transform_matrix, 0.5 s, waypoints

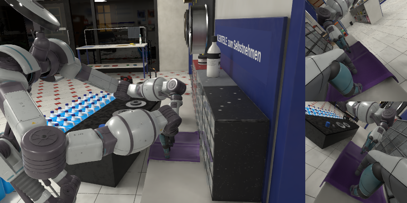R 711 -114 854, 1 6 -100, 8 99 6, 21, tips 21 30 153, 22 87 154, 9 54 93. L 724 98 854, 0 -6 -100, 6 100 -6, 20, tips 22 -30 153, 22 -87 154, 9 -55 93. Camera 765 -1116 1422, -11 95 -31, 99 10 -5
right matrix: -0.996 0.085 0.009 0.711 0.085 0.994 0.063 -0.114 -0.004 0.063 -0.998 0.854; gripper: 0.021; thumb: 0.021 0.030 0.153; index: 0.022 0.087 0.154; middle: 0.009 0.054 0.093
left matrix: -0.998 0.063 -0.002 0.724 0.063 0.996 -0.056 0.098 -0.001 -0.056 -0.998 0.854; gripper: 0.020; thumb: 0.022 -0.030 0.153; index: 0.022 -0.087 0.154; middle: 0.009 -0.055 0.093

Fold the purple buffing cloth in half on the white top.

right matrix: -0.997 0.077 0.007 0.711 0.078 0.995 0.065 -0.114 -0.002 0.065 -0.998 0.850
left matrix: -0.998 0.059 -0.002 0.724 0.060 0.997 -0.052 0.097 -0.001 -0.052 -0.999 0.851; gripper: 0.000; thumb: 0.022 -0.046 0.149; index: 0.025 -0.070 0.151; middle: 0.009 -0.054 0.089
